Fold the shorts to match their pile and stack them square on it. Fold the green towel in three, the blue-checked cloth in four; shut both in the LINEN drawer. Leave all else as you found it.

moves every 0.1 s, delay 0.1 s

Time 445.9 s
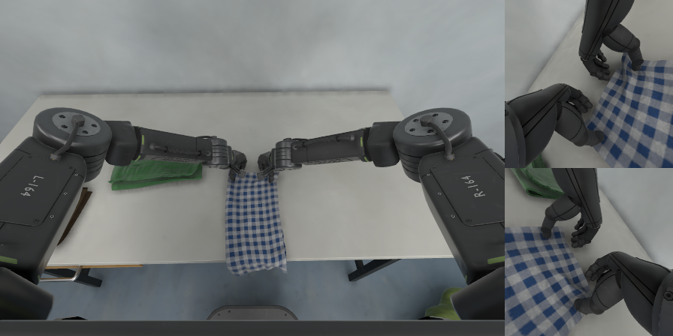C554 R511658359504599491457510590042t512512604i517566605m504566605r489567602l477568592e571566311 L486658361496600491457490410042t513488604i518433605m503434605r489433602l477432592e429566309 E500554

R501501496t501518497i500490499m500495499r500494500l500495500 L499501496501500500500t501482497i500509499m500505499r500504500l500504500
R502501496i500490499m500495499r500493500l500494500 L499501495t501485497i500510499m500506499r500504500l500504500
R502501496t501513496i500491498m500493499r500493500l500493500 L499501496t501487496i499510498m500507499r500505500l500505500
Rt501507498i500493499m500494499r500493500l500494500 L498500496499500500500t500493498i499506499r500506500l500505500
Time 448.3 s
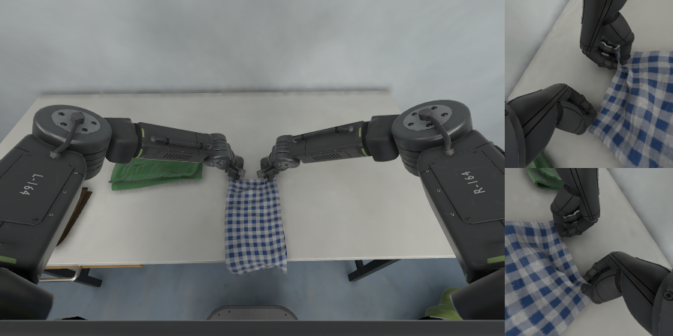C554 R513658354510597478458524588000t515537602i518550605m504549605r489545602l477547592e570564312 L484659356490597479458476412000t513458600i518453604m503455603r489456602l477454592e430565309 E500554

Rm500495498l500499500 Lm500502501r500505500
Rr500499500 Lt500503503i499503501m500503501r500505500l500505500
Lt500499501i500505500m500505500
Lt500497500i500506499m500505500
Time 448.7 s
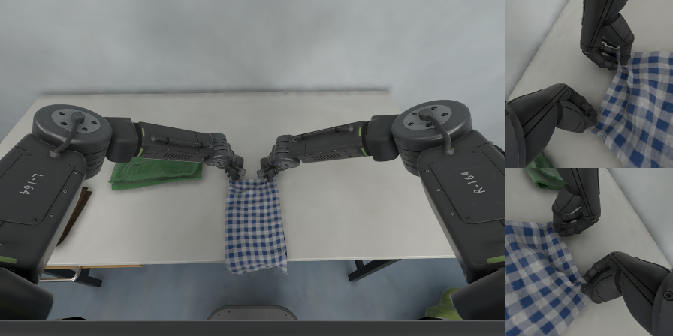C554 R513658354510597478458524588000t515537602i518550605m503549605r489545602l477546592e569564312 L484658356490597479458476412000t513464604i518455606m503457605r489460602l477459592e430565310 E500554

Lt500495500i500506498m500505500
Lt501490497i499506498m501503499
Lt502481493i498510496m501505497
Lt503475489i498514494m501507496
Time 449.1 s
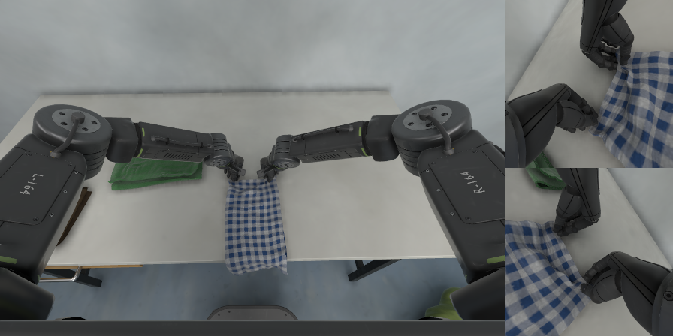C554 R513658354510597478458524588000t515537602i518550605m503549605r489544602l477545592e569564312 L484659356490597479458476412000t512464606i518458606m503460606r489462602l477461592e430565310 E500554

hold
hold
R500499499 L500497500501500500500
R500498499501500500500 L500495501502500499500t504483493i500512495m501505497r500499500l500499500
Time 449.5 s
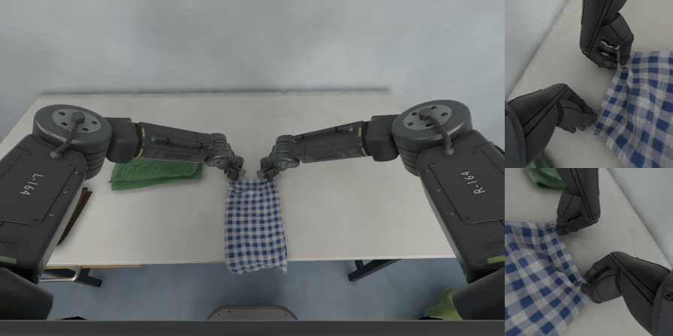C554 R513658354510597478458524588000t515537602i518550605m503549605r489544602l477545592e569564312 L484659356490597479458476412000t511460604i517458605m503461606r489462602l477461592e430565310 E500554

R500496500 L499492503503500498500t503496498i500503498m500497499r500494500l500494500
R500493500502500501500 L500489503505500497500t502502500i500501500r500496500l501496500
R501492501502500501500 L499488504506500497500t501510500i499495500m500492500r500491500l500492500
R501492502502500501500 L500488505506500497500t501505500i499500499m500497500r500497500l500497500
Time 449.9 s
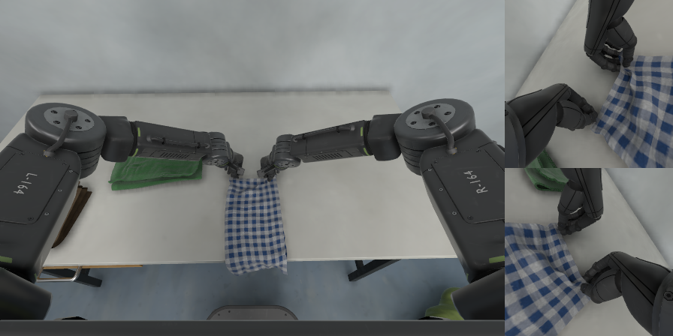C554 R513657355510597480458523588000t515537602i518550605m503549605r489544602l477545592e570563312 L484656357492598483458481411000t512461604i518455606m503458605r489457602l477456592e428564309 E500554

R500493503502500501500 L500489506505500498500t500509500i500495499m500493500r500493500l500495500
R500493503502500501500 L500490506504500498500t500503500i500498500m500498500r500498500
R500493504503500501500 L499491506504500498500t500508500i500493500m500493500r500493500l500494500
R501493504503500501500 L499491507504500498500t500504500i500497500m500497500r500497500
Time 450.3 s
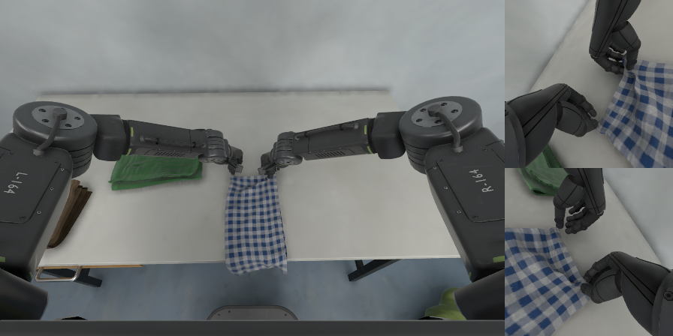C554 R513655356508598482458520589000t515537602i518550605m503549605r489544602l477545592e571562312 L484652360495599489457487411004t512469604i518452605m503452605r489451602l477451592e425563309 E500554

R501494505503500501500 L499491507504500498500t500508500i500492500m500492500r500493500l500493500
R501494506503500501500 L500491507504500498500t500503500i500497500m500497500r500498500l500496500
R500494508503500501500 L500492508t500507500i500493500m500493500r500493500l500492500
R500494509503500501500 L500492508503500499500t500503500i500497500m500498500r500497500l500497500
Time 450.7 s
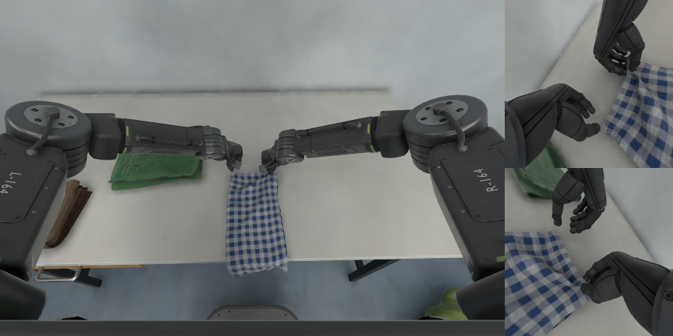C554 R513653359507599485458516589000t515537602i518550605m503549605r489544602l477545592e572561312 L484649363497600493457493410017t512476604i518446605m503445605r489445602l477444592e424562308 E500554

R500494510503500502500 L500492509504500498500t500507500i500493500m500493500r500493500l500493500
R500495510503500502500 L499492509504500498500t500503500i500498500m500498500r500498500l500498500
R500495509 L499494508504500498500t500507500i500493500m500493500r500493500l500493500
R501496508502500501500 L499495507t500503500i500498500m500497500r500498500l500498500
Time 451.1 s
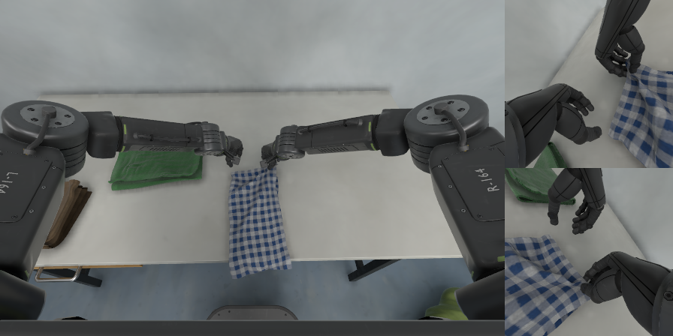C554 R513651363505599489457512590000t515537602i518550605m503549605r489544602l477545592e573561312 L484647367499600497457497410029t512482604i518440605m503440605r489439602l477438592e423562308 E500554

R500496507 L500496505502500499500t500507500i500493500m500493500r500493500l500494500
R500498505502500500500 L501497503
R500498502 L501498501
R501499500 L500499500501500500500
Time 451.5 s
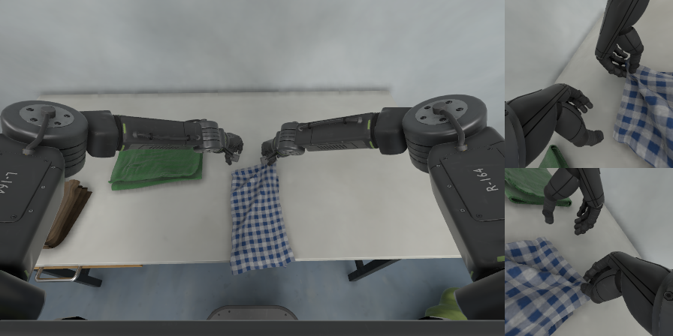C554 R513650365505599490457511590000t515537602i518550605m503549605r489544602l477545592e572561312 L484646369500600499457499410043t512488604i518433605m503433605r489432602l477431592e423562308 E500554

hold
Ll500499500
hold
hold
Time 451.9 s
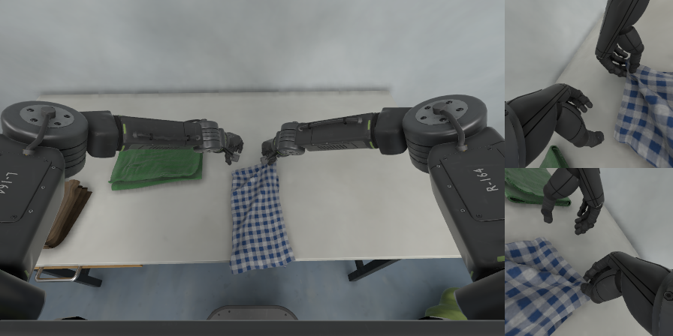C554 R513650366505599491457510590000t515537602i518550605m503549605r489544602l477545592e572561312 L484646369500600500457500410044t512489604i518432605m503432605r489432602l477430592e423562308 E500554

R500499498500498501500 L501500495500497500500t501499500i500501500m500501500r500501500
R501499498501495501500 L501501491500493500500m500500501l500501500
R502499497502490501500 L501504486500489500500t501495500i499503500m500501500e500507499
R502499497502487501500 L502506483500485500500t500499500i500501500m500502500r500501500
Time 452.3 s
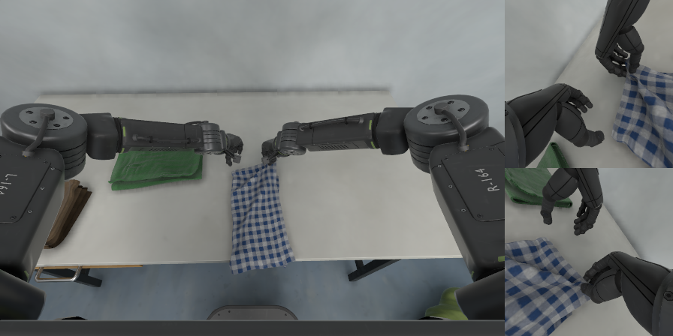C554 R513650365504600491455510589000t515537602i518550605m503549605r489544602l477545592e573561312 L484646368500600500460500408043t513489604i518433605m503432605r489432602l477430592e423563308 E500554

R502499497502485502500 L502507484500483500500t500495500i500503500l500501500
R502499497503486502500e508505497 L502508486500482500500t499500500i500501500m501500500r500501500
R502499497503488502500 L502510490501485500500t500501500i499500500m500501500
R501500496502490501500 L502512493501488500500i500499500
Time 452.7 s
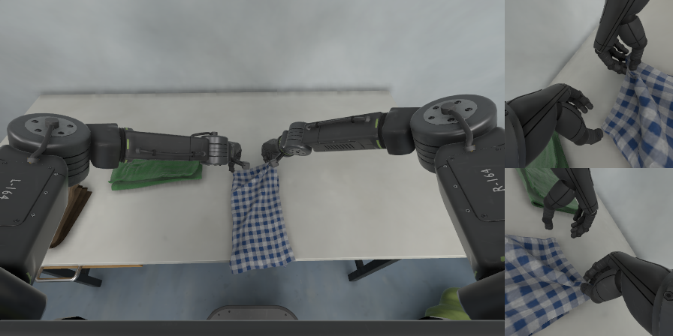C554 R514650365504600495440506579000t515537602i518550605m503549605r489544602l477545592e575560311 L485649363500600500481500402038t513485604i518435605m504434605r489433602l477432592e423567307 E500554

R500500496501493501500 L502514496500492500500
R500500496501494501500 L501516496500495500500
R500499496501496501500 L500516497500496500500
R500499496501497500500 L500515497500497500500
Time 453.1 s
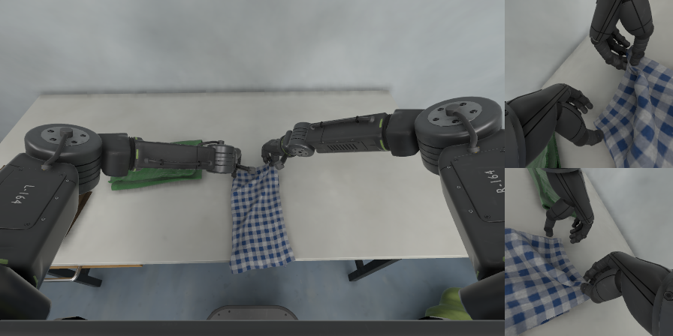C554 R514650364503600497432504574000t515538602i518550605m503549605r489544602l477545592e576561311 L485654361500600500490500400040t513487604i518435605m503435605r489433602l477432592e425571306 E500554

R500499497500498500500 L501512499500498500500
R500499497500498500500 L500509499500498500500
L500505499
hold
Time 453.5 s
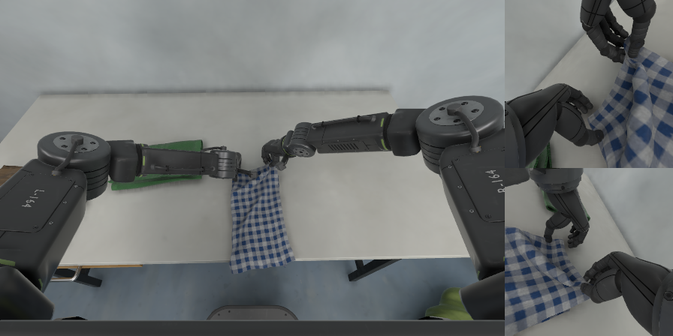C554 R514650364503600497431504572000t515538602i518550605m503549605r489544602l477545592e577561311 L485658361500600500493500400040t513487604i518434605m503435605r489433602l477432592e427575306 E500554

hold
L500500498t500498500i500502500m500502500r500502500l500502500
L500500497t500495500i500503500m500501500r500507500l500507500
L499500496t500498500i500502500m500502500r500502500l500501500
Lt500497500i500502500m500501500r500505500l500504500
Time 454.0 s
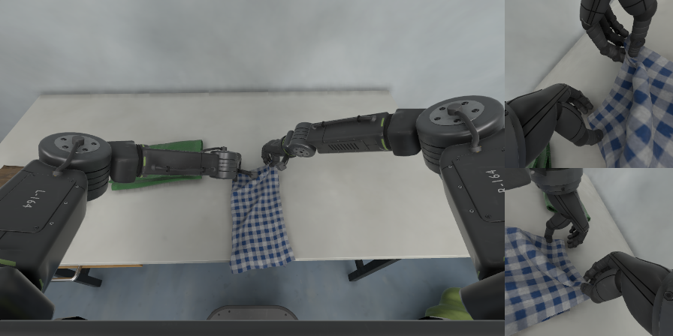C554 R514650364503600497430504572000t515538602i518550605m503549605r489544602l477545592e577561311 L486658361500600500494500400038t512486604i518435605m503436605r489435602l477433592e427575306 E500554

L499501496499500500500t501491499i500505499m500503499r500504500l500504500
Lt500497500i500505500m500504500l500503500
L500500496t500497500i500504500m500504500l500502500
L500500496t500498501i500504501m500504501r500503500l500503500
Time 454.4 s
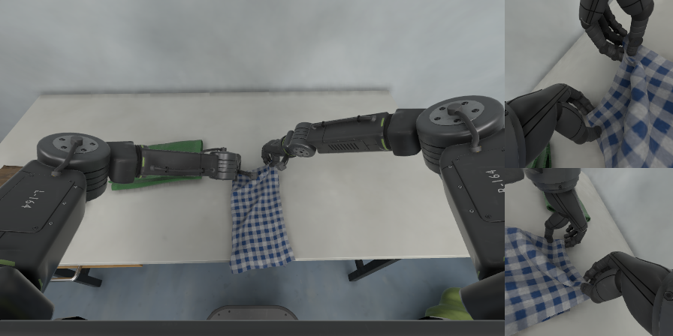C554 R514650364503600497430504572000t515538602i518550605m503549605r489544602l477545592e577561311 L485659360500600499494499400028t513480604i518441605m503439605r489441602l477439592e426575306 E500554

L499500496i500503500m500504500
L499500496t500498501i500504500m500505500r500504500l500504500
L499501496499500500500t499500500m500501500r500503500l500504500
L500501496t500492498i500506498m500502499r500506500l500506500
